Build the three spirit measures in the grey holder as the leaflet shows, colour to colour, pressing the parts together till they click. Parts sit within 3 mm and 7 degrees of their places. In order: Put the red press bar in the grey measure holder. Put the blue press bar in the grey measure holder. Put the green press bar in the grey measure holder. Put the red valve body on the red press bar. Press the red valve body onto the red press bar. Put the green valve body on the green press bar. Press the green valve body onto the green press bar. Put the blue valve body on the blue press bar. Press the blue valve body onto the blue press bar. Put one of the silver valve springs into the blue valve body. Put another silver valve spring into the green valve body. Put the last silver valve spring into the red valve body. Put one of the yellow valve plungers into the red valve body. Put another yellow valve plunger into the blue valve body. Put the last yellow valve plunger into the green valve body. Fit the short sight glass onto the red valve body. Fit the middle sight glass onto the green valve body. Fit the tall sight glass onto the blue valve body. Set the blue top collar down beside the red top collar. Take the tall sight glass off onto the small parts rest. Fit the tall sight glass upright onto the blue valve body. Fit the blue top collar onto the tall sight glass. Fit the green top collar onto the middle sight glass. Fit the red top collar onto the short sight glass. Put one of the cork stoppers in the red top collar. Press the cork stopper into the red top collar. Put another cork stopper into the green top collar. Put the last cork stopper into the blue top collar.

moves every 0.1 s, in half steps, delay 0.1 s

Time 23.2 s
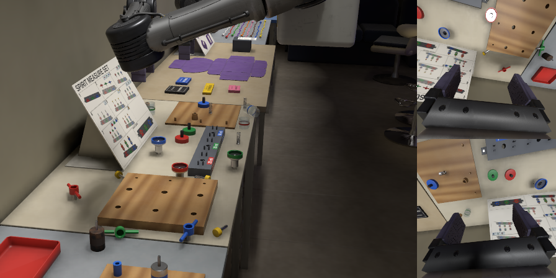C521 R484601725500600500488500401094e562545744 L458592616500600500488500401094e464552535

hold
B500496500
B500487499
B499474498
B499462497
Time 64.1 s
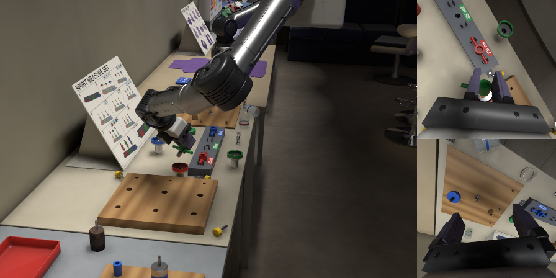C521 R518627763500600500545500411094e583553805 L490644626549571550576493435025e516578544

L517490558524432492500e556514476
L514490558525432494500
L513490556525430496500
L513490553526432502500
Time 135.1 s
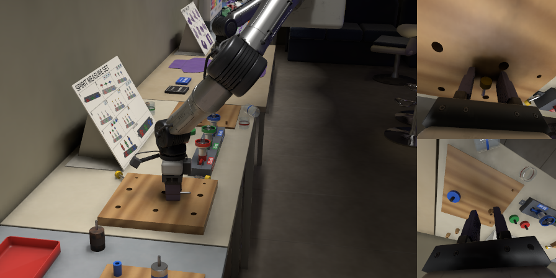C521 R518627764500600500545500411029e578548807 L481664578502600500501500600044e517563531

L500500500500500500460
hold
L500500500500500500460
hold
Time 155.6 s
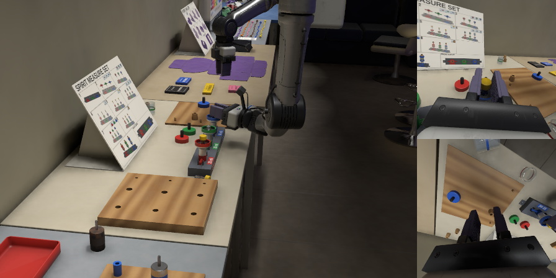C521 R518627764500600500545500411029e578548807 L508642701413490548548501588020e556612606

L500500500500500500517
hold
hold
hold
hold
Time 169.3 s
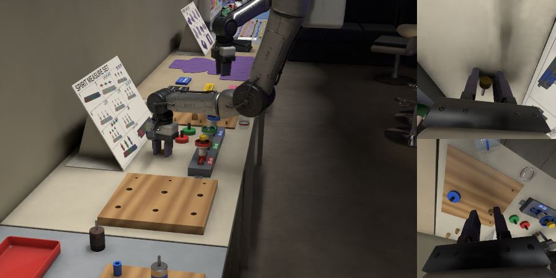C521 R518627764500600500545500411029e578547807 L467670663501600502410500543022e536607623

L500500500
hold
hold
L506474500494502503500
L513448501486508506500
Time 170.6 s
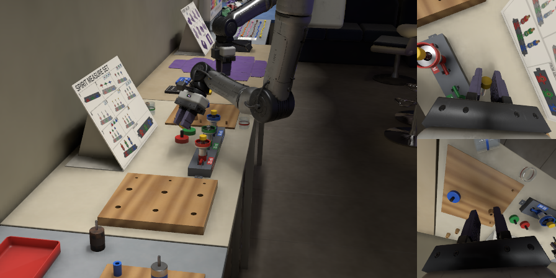C521 R518627763500600500545500411029e578547807 L484642664450573453431499572020e552610616

L550436511460530551500e572504494
L550436511462528552500e562502484
L548438513466528553500e545500473
L547448514469528553500e519502463
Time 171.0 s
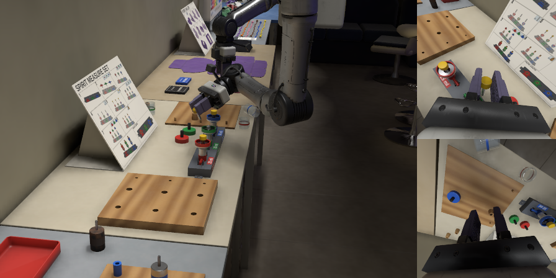C521 R518627764500600500545500411029e578547807 L495628666420535451448500585020e565611613

L540486513476524546500
L529524508484518534500
L516542504491510519500
L506546503496504507500
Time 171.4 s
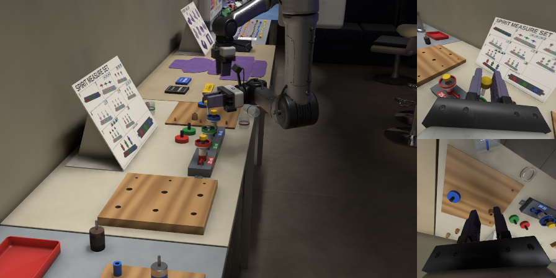C521 R518627763500600500545500411029e578548807 L503628669407502462462500593020e564611608

L500530503
hold
hold
hold
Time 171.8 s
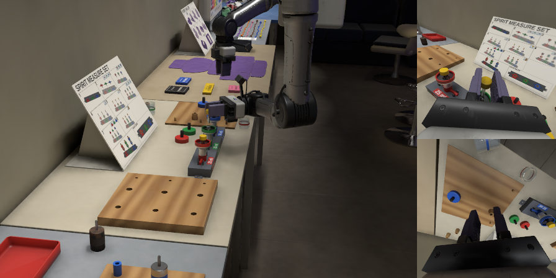C521 R518627764500600500545500411029e578548807 L503633669407500463463500593020e564611609

L500512500499500501500
L500524500
L500532500499500501500
L500534500
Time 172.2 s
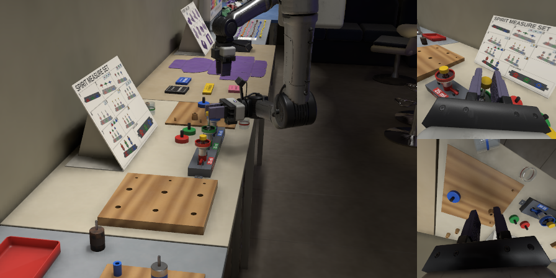C521 R518627764500600500545500411029e578548807 L503636669407499463463501593020e564611611

L500534500
L500530500
L500518500
hold
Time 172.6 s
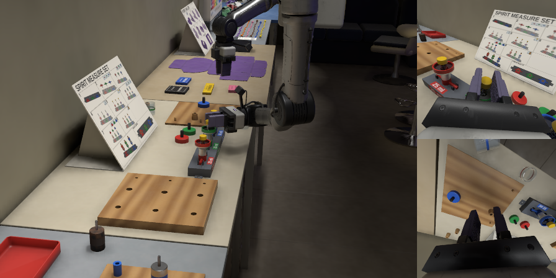C521 R518627764500600500545500411029e578548807 L503643669407499463463501593020e563611613

hold
L500500500
L500500500500500500517
hold
L500500500
hold
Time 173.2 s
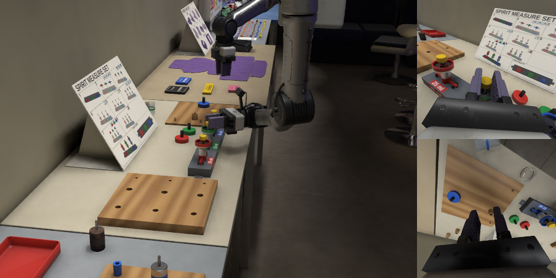C521 R518627764500600500545500411029e578548807 L503643669407499463463501593020e563611613

hold
hold
hold
hold
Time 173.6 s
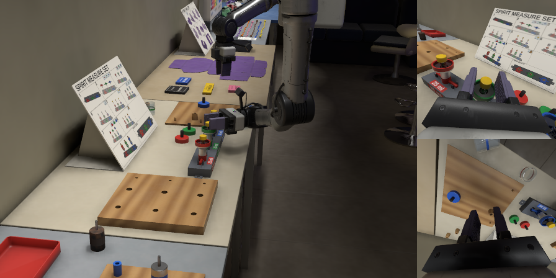C521 R518627764500600500545500411029e578548807 L503643669407499463463501593037e563611613

R511490486500500500535 L498474496500498497500
R522488468 L497448486503492494500
R537522447 L492442456508476483500
R546562431 L487450427515460473500e548496490
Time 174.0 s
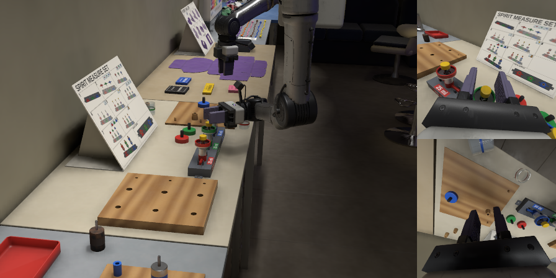C521 R522628757500600500545500411033e579549806 L502635665411506455455501590037e566611610

R550580424 L485470408522450468500e567490511
R552582425e506574464 L486490404525446468500e563488527
R548580432 L488498406529444470500
R542576438 L488500406533444471500e525490535
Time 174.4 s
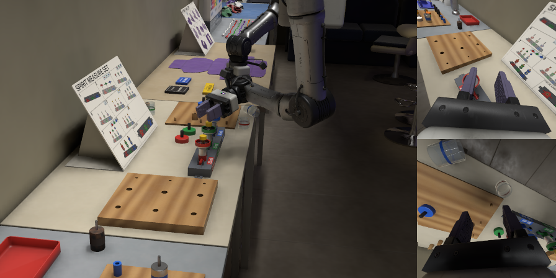C521 R533645742500600500545500411064e581566799 L499631645439536430425500566037e577609613

R533564454 L486500407536444476500e514492538
R520550473 L489500410538444481500e491498524
R508526488 L486498415541444483500e473504511
R501508496 L484496416542444488500e463506507
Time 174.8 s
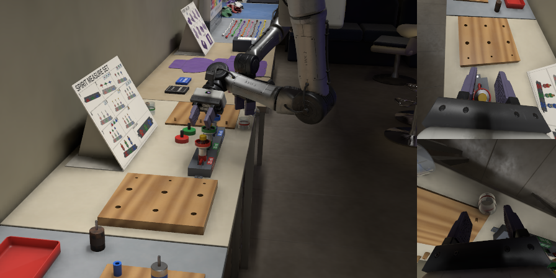C521 R539656734500600500545500411064e583574793 L496630625477564426404500529037e577609618

L485498417542446493500e460506501
L485496417542446496500e459506503
L482496417542446502500e456504508
L482494428537450505500e458502510
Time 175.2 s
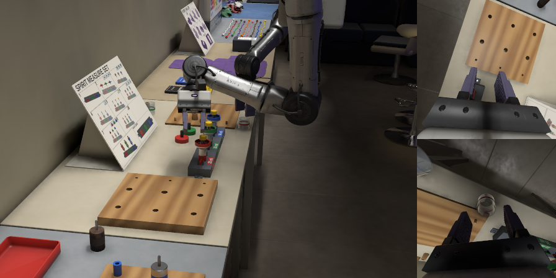C521 R538656734500600500545500411064e583574793 L492630606506585448401500488037e568610619

L490496458523470502500
L497500486507490501500
hold
hold
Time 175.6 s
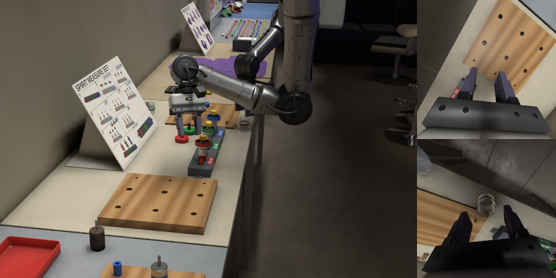C521 R539656734500600500545500411064e583574793 L491629601511590459403500475037e564610620

hold
R499518499 L500500500500500500500
R500538500
R501544499
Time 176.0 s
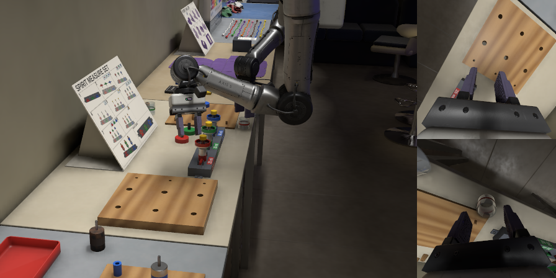C521 R538660734500600500545500411064e583576791 L491629601511590458403500475037e564610620

R500538500
R500532500
R500524500
R500514500
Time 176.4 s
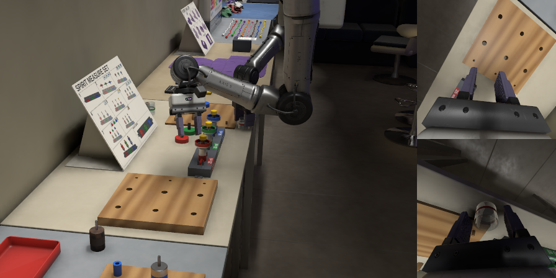C521 R538668734500600500545500411064e583580789 L491629601511590458403500475037e564610620

R501504501
hold
R500500500500500500460
R500500500500500500460
R500500500500502500460
hold
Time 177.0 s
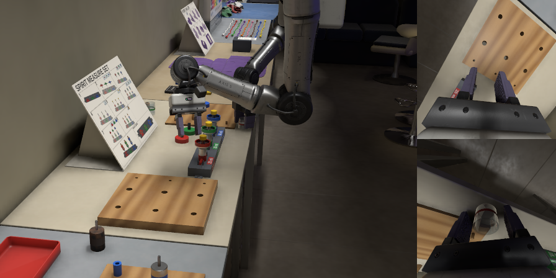C521 R538668734500600500545500411064e583580788 L491629601511590458403500475037e564610620

R500500500500500500460
R500500500500498500460
R500500500500500500460
R500500500500500500490
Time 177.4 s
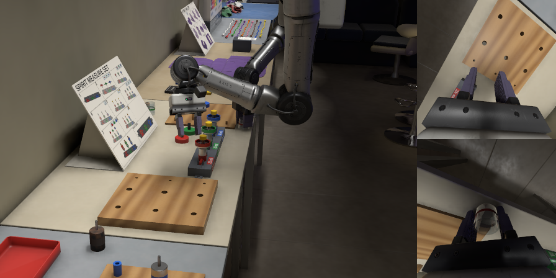C521 R538668734500600500545500411040e583580788 L491629601511590458403500475037e564610620

R500500500500500500490
R500500500500500500490
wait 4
R500472500
R499442499
R497414494
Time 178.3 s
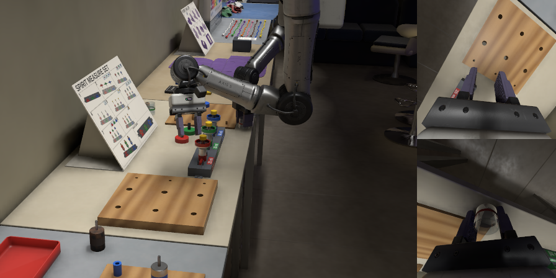C521 R538664734500600500545500411040e583577791 L491629601511590458403500475037e564610620

R491398483
R480408454
R468430423500498500500
R459456398500496500500
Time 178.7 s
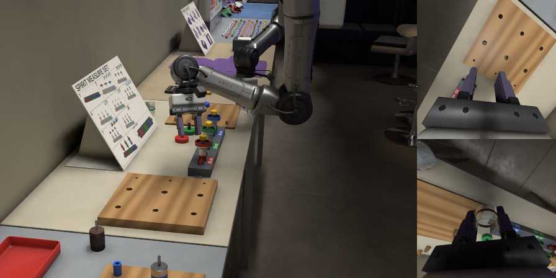C521 R536645728500600500545500411040e579578791 L491629601511590458403500475037e564610620

R455474388e436582420
R453482387500498500500
R453484387500496500500
R455484388
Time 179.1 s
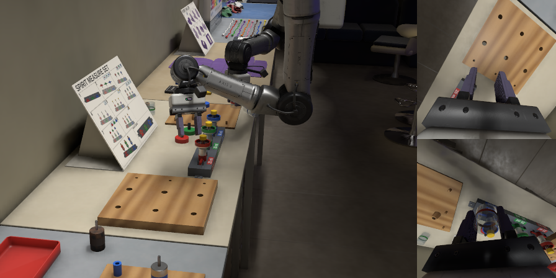C521 R526639704500600500547500412040e565594771 L491629601511590458403500475037e564610620

R453484387500498500500
R453484387499496501500
R455484388
R456484389500498500500
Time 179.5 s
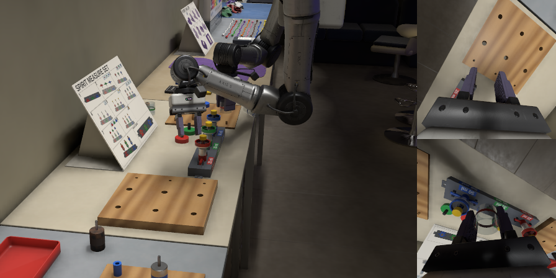C521 R516635679500600500549500413040e551604748 L491629601511590458403500475037e564610620

R456484389500496500500
R455482388e438498394
R455486391
R459498401497498500500
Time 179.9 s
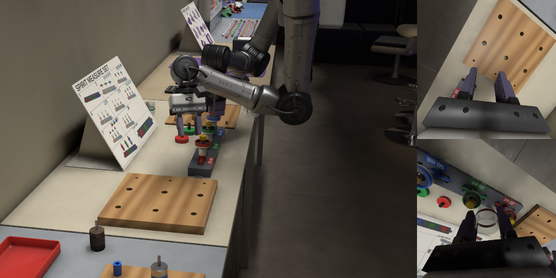C521 R506632655500600501551501414040e538604724 L491629601511590458403500475037e564610620

R468508417497496500500
R482508452
R493504485
hold
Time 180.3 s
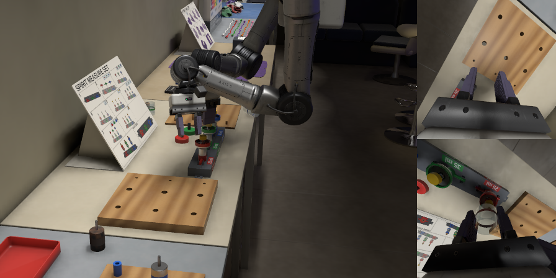C521 R500633640500600500553500415040e534602713 L491629601511590458403500475037e564610620

hold
hold
hold
hold
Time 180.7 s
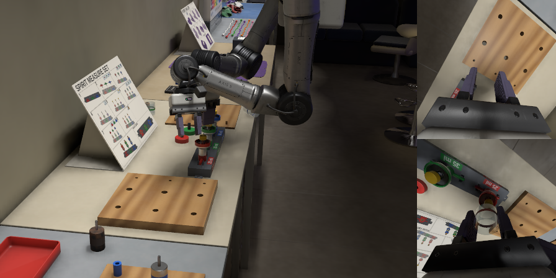C521 R500633640500600499552500415040e534602713 L491629601511590458403500475037e564610620

hold
Re485492507
Re460478519
Re443468526
Re438464524
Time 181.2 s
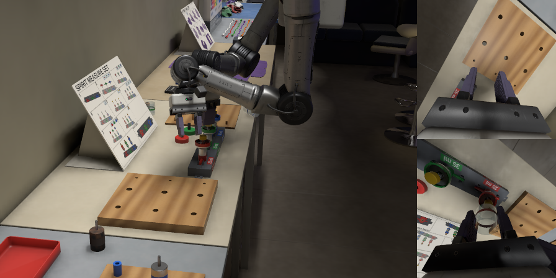C521 R500633640499600500552500415040e527598717 L491629601511590458403500475037e564610620

Re438460521
Re440454517
Re441450513
R500500500e442448509
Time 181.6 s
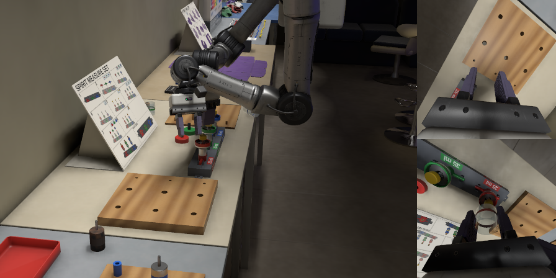C521 R500633640499600500552500415040e514588721 L491629601511590458403500475037e564610620

Re459462505
hold
hold
hold
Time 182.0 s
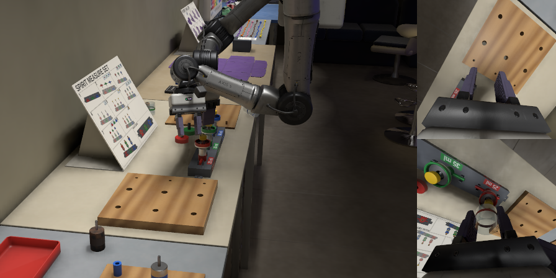C521 R500633640500600499552500415040e509584722 L491629601511590458403500475037e564610620

hold
hold
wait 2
Re510510498
Re532532495
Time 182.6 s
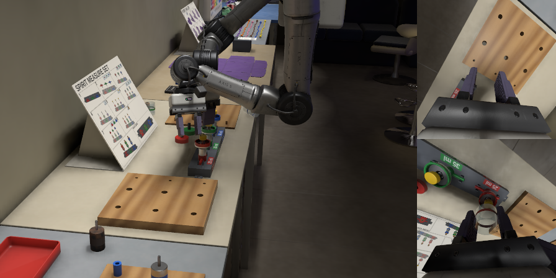C521 R500633640500600499553500415040e510584722 L491629601511590458403500475037e564610620

Re551546490
Re558548486
Re557544480
R500500500501500501500e557542477
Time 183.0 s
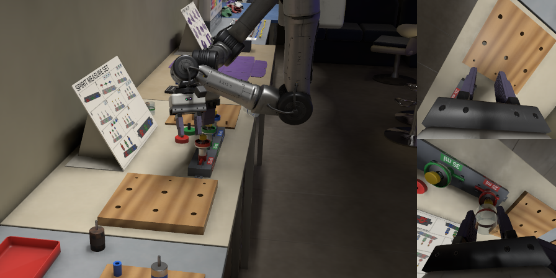C521 R500633640500600499552499415040e522594719 L491629601511590458403500475037e564610620

Re557538474
Re550530476
hold
hold
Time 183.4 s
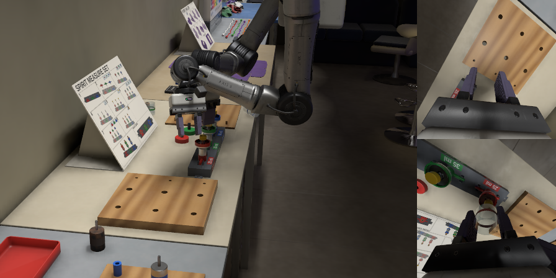C521 R501633640500600500552500415040e531600715 L491629601511590458403500475037e564610620

hold
hold
hold
hold
L497502480500506500500
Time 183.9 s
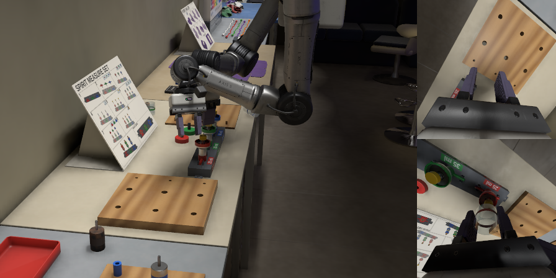C521 R500633640500600500553500415040e531600715 L491629601511590458403500475037e564610620

L492504456500512500500
L487506427500518500500e498506465
L482510409500522500500e498504465
L482512400499526501500e498504443
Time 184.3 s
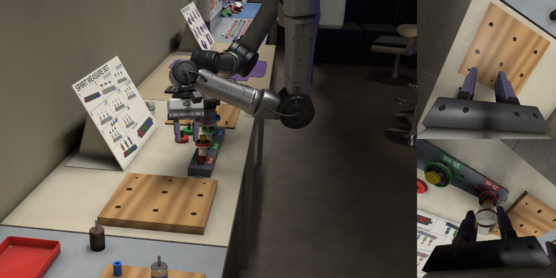C521 R500633640500600500553500415040e531600715 L488631587506590457401500487037e564611612

L480510396499526501500e501504424
L482510397499526501500e501502421
L482510409499524501500e501498429
L488508434500518500500
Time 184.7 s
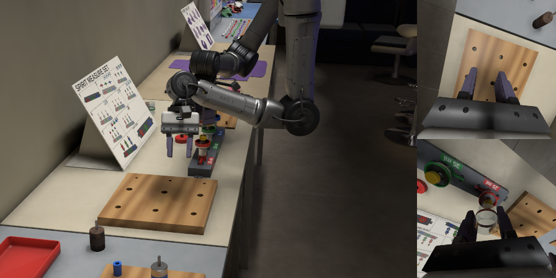C521 R500633640500600500553500415040e531600715 L484633565497590456400500507037e564612596

L492504456500512500500
L495502479
hold
hold
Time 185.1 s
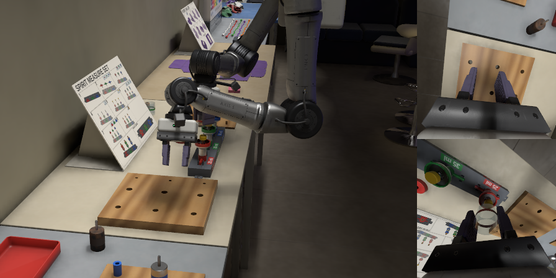C521 R500633640500600500552500415040e531600715 L483634559495590457401500512037e564611591

hold
R497520494
R495538490
R498528490 L501500499
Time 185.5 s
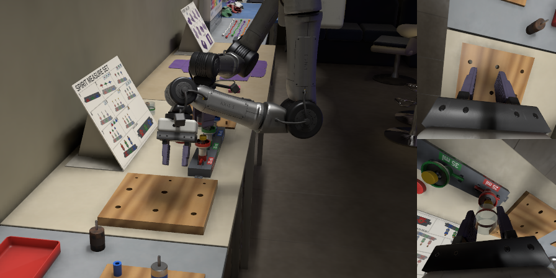C521 R500637639500600500552500415040e532601714 L483634559495590457401500512037e564611591

hold
R500500500
hold
hold
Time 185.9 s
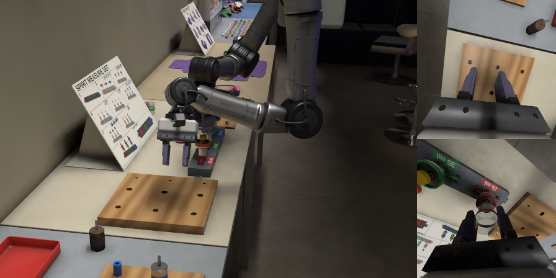C521 R500638639500600500553500415040e532601714 L483634559495590457401500512037e564611591

hold
R500510500500500497500
R499522501
R499528501
R500530500
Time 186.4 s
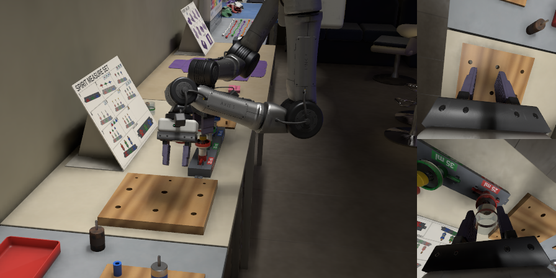C521 R500641639501600500552499415040e532601713 L483634559495590457401500512037e564611591

R501530499
R500530500
R500524500
R500518500
